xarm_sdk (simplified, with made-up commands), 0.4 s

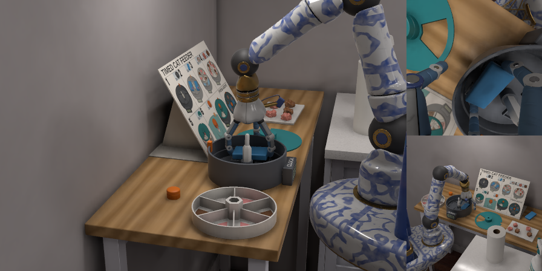R 423 81 54, 1 -17 -99, -44 89 -16, 106, tips 0 -60 147, 53 30 147, -53 30 146. Base. Camera -459 1245 641, 63 -69 -36, -74 -67 -2
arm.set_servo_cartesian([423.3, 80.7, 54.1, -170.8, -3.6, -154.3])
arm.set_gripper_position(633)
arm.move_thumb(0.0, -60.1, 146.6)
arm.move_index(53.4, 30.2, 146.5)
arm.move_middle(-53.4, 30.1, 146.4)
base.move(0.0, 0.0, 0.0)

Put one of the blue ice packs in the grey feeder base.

arm.set_servo_cartesian([425.0, 82.5, 49.5, -171.2, -0.4, -153.8])
arm.set_gripper_position(544)
arm.move_thumb(0.0, -59.6, 146.7)
arm.move_index(36.5, 28.3, 145.6)
arm.move_middle(-36.4, 28.1, 146.4)
